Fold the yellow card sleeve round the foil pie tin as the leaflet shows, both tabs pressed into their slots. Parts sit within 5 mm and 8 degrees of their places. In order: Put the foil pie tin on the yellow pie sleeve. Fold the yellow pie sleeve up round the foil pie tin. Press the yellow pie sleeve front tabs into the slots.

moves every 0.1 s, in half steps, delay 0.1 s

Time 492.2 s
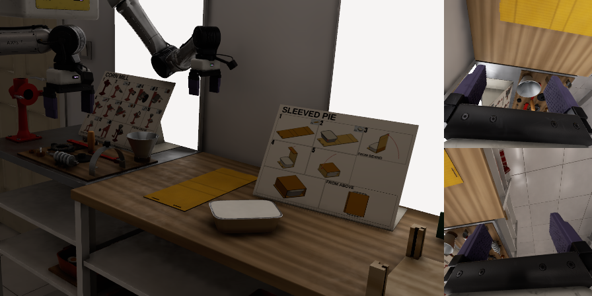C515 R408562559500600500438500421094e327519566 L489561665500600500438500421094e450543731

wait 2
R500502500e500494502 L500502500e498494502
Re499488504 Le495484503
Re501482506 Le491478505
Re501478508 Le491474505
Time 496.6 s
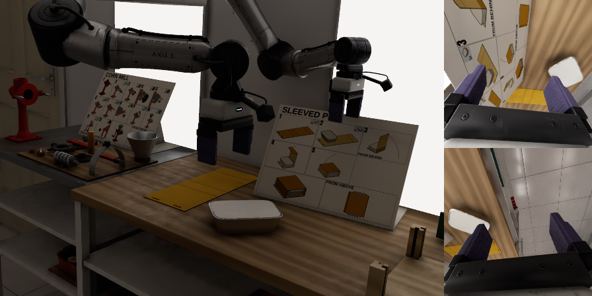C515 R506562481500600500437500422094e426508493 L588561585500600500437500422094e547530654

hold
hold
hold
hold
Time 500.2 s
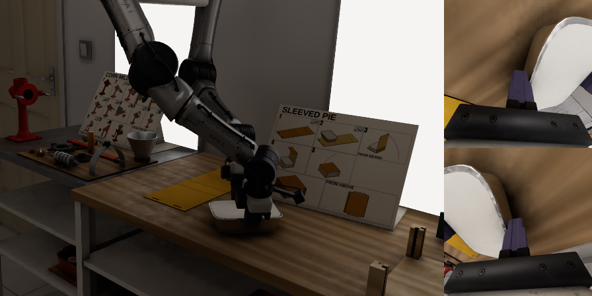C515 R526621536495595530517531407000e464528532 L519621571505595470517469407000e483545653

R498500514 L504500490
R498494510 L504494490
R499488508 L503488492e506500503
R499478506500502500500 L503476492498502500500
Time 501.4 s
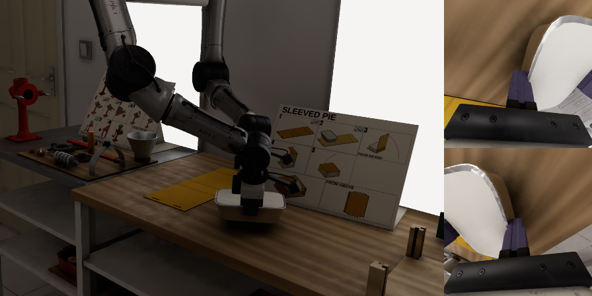C515 R525614538503595530492530405000e453530525 L527614571497595470493469405000e494546655

R500498510502534500500 L538496492498536500500
R500498512500536500500 L536496492498536500500
R500498512500536498500 L536496490498536500500
R500498512502534498500 L534496489500534500500
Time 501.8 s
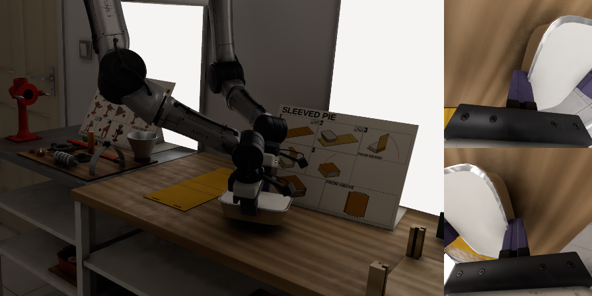C515 R524614539509595529472530409000e448532526 L534614570491595471472469409000e506545654

R502498514502534500500 L532496489500534500500
R504496515502532500500 L531496487498532500500
R504496515500528498500 L526496488498528502500
R502498511500520498500 L518496489498522502500
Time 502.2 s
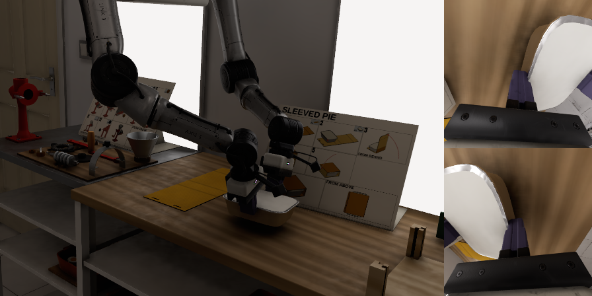C515 R524614541516595526449530420000e443534528 L542614569484595474449470420000e516543651

R503498509502514498500 L512496490498514500500
R505498507502508500500 L505496493498508500500
hold
R503496505
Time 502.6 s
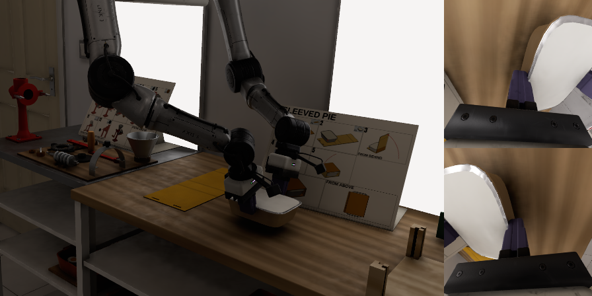C515 R524614542519595524441530425000e441536530 L544614568482595476442470425000e520542649

hold
hold
hold
B497500500
B488499500
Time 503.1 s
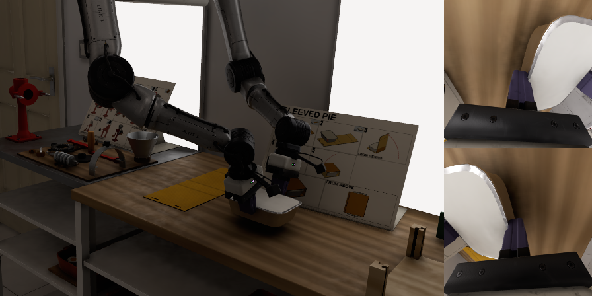C515 R524614542518595524441530425000e441536530 L544614568481595476442469425000e520542649

B476499500
B464500500
B453499500
R503498507 B445498500
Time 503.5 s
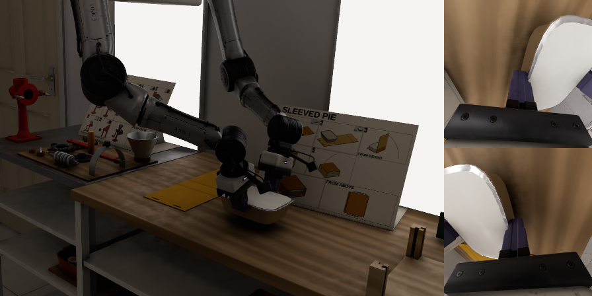C515 R517614547518595524441530425000e434536535 L537614573482595476442469425000e514542654

B438499500
B434499500
B432498501
B434499501
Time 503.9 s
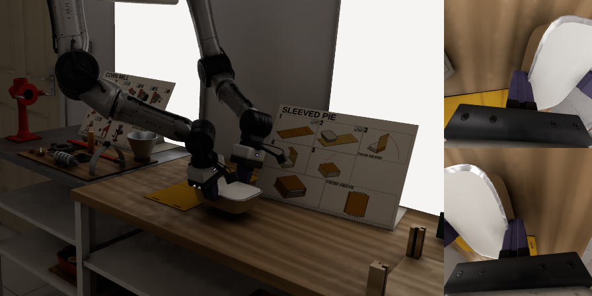C515 R497614562518595524441530425000e414536550 L518614589482595476442470425000e494542669

B437499500
B444499500
B452499500
B462499500
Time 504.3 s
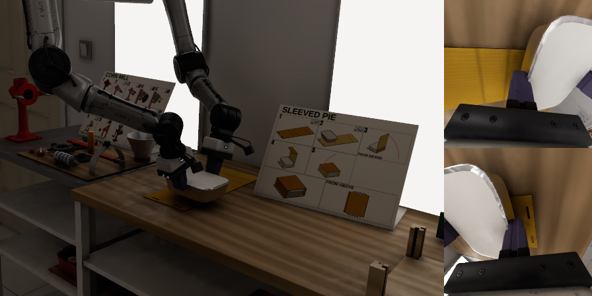C515 R478614577518595524441530425000e394536567 L499614604482595476442470425000e473542686

B472499500
B485500500
hold
hold
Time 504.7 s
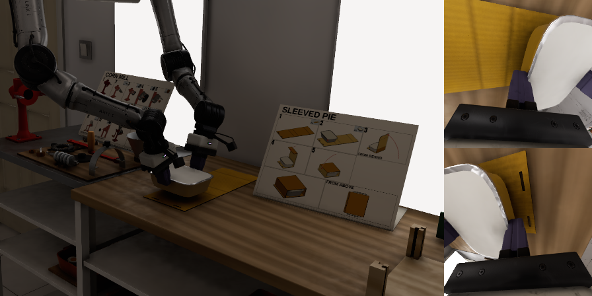C515 R466614586518595524441530425000e384536574 L486614613481595476442470425000e463542693

hold
hold
hold
hold
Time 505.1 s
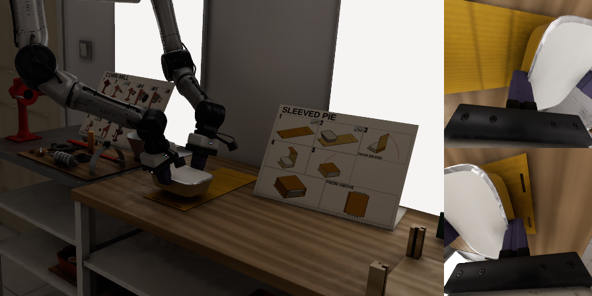C515 R466614586518595524441530425000e384536574 L487614612482595476442470425000e463542693

hold
Le491502494
Le476504488
Le464506482
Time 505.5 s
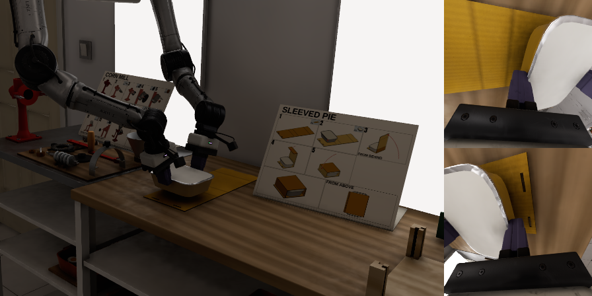C515 R466614586518595524441530425000e384536574 L487614612482595476442470425000e462542693

Le461506479
hold
Le484502489
hold
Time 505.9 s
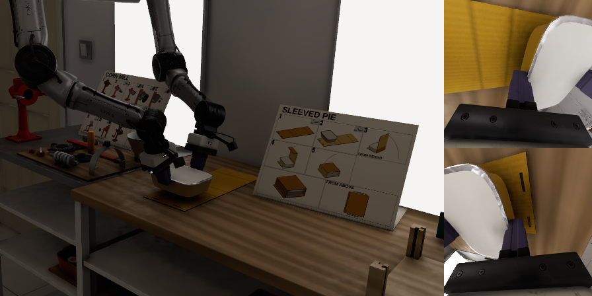C515 R466614586518595524441530425000e384535574 L487614612481595476442469425000e456543690

hold
hold
R508510501500498498500 L499510494500498502500
R510522500500496498500 L499524492500496502500
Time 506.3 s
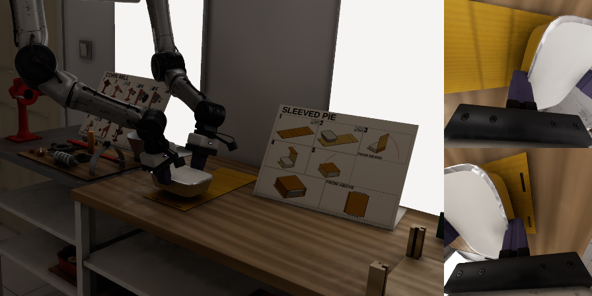C515 R466614586518595524441530425000e384535574 L487614612482595476442470425000e455543690

R510524500500494498500 L499526492
R510518500 L499518492498496500500
R508512501 L499512492
R506508503 L499506494
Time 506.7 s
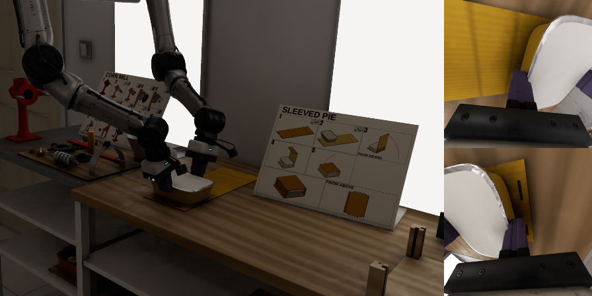C515 R467619585518595524443530423000e388535576 L487619612482595475444470423000e456542687

R500502498 L502500500
R493500491502500498500 L509498509
R490494486507500497500 L522498528500500500500
R490486486509500493500 L535500546504500499500
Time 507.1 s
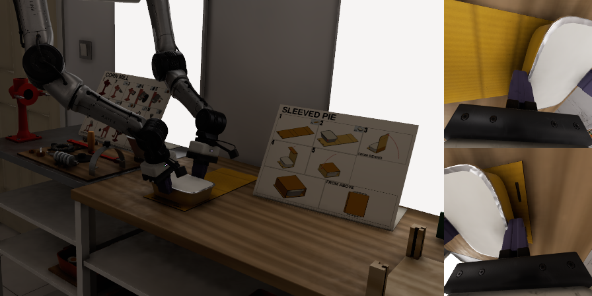C515 R467620584519595525444532424000e388535576 L488620613482595475444469423000e456542687

R497472493516500488500 L548502567507500495500
R502464502521500483500 L558502580509500491500
R512466514525500482500 L564502589514500490500
R518476525525500482500 L566502592516500490500
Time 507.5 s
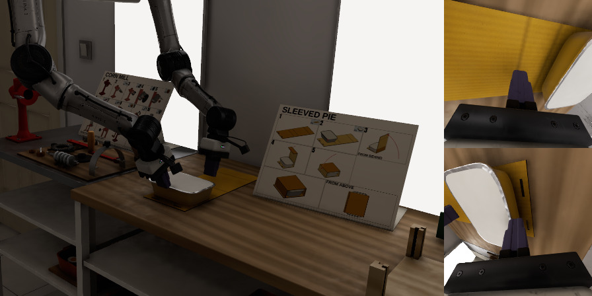C515 R466615583526590535447543427000e382535573 L497620625485597479443474422000e460543695

R522490528525500482500 L568504594516500488500
R518502525523500481500 L568506594516500488500
R511512518521500485500 L566506592516498488500
R508514511516500488500 L565504588516496488500
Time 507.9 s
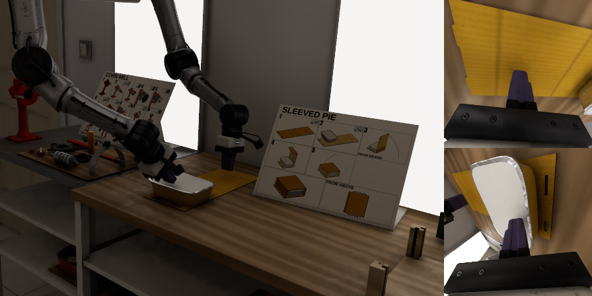C515 R470612588537578550454562437000e382536576 L511621645493599490441488420000e465542705

R503514505511500492500 L558506578516496488500
R500512502507500495500 L548510567514494490500
R498508500 L531516544509494491500
R500504498 L518522525507496495500
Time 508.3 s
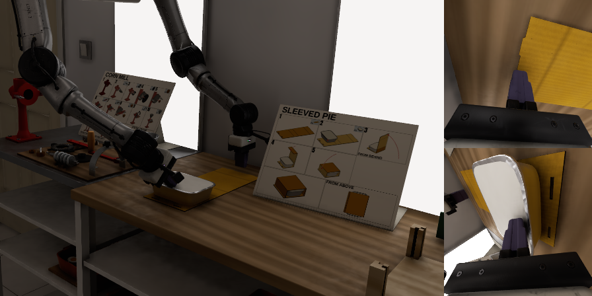C515 R471615590542571557458571443000e385537579 L523622661501600501444501417000e470539712

R500504498 L507522509
L502520502
L500516500
L500512498
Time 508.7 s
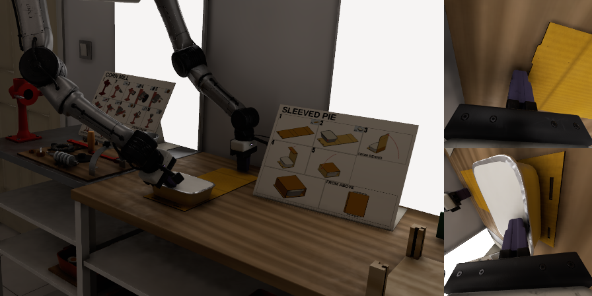C515 R471615590542570557458571443000e386537579 L526627665503600504445505417000e472539710

L502508498
L500508500
L500504500
hold
hold
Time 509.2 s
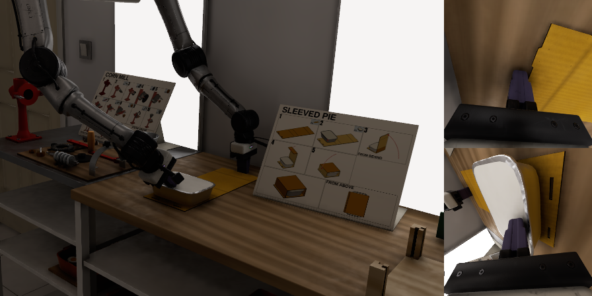C515 R471615590542570557458571443000e386537579 L526629665503600504445505417000e472539708

R500504498 L499500496
L495498493
L493498491
L495498493
L497494493503498505500
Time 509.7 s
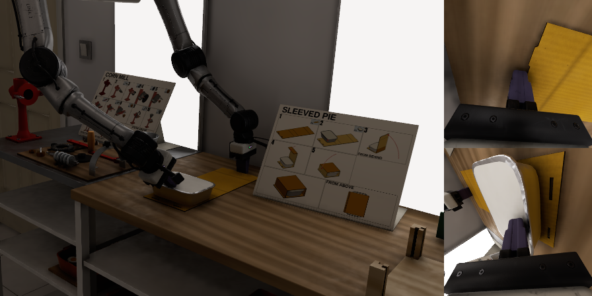C515 R471615590542570557458571443000e386537579 L525628664503600504445505417000e472539708

L497488493506498511500
L497482493511498520500
L495476495516498529500
L495470493519502531500
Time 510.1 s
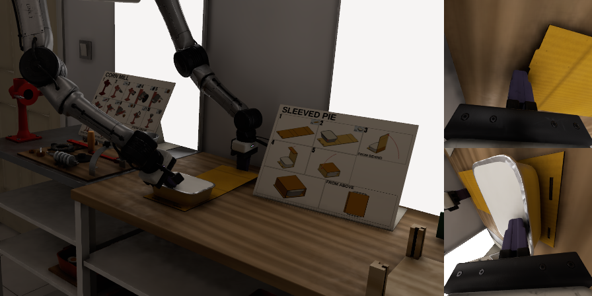C515 R471615589542570557458571443000e386537579 L525626664493599511446506416000e474538705

L493466491515508531500
L492458489502512527500
L490448486487514520500
L485440481472510510500
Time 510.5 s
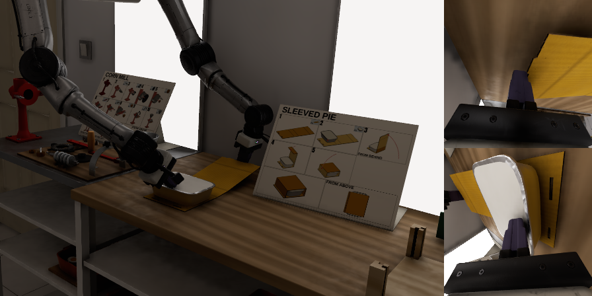C515 R471615589542571557458571443000e386537579 L524618662475595518440500420000e480535700

L480434474465504502540
L475432466462498500540
L470430459462496500540
L463430451462490500540
